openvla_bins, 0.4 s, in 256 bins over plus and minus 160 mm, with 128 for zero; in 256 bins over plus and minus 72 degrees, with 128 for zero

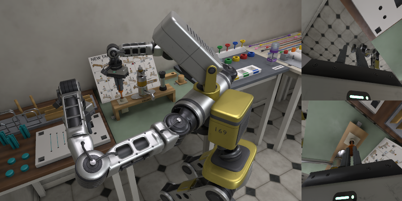R -168 -70 1147, 8 83 56, -93 -14 34, 9. L -256 132 829, 8 82 56, 51 -52 68, 28. Base. Camera 1535, -8 -82 -56

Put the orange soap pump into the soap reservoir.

130 146 140 128 128 128 13 128 128 128 128 128 128 65 128 128 128
